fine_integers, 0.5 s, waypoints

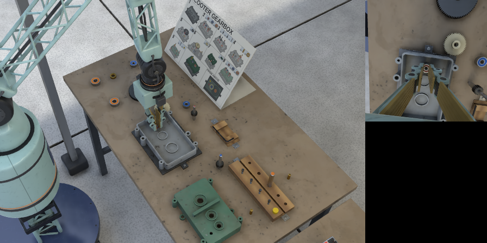R 540 -150 51, 0 -1 -100, 100 0 0, 14. Camera 6 -1146 1547, 33 50 -80, 84 -55 0
53957,-14972,5061,22184,22131,-44,1402

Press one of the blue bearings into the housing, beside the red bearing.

56750,-14264,10483,22213,22160,-78,5178
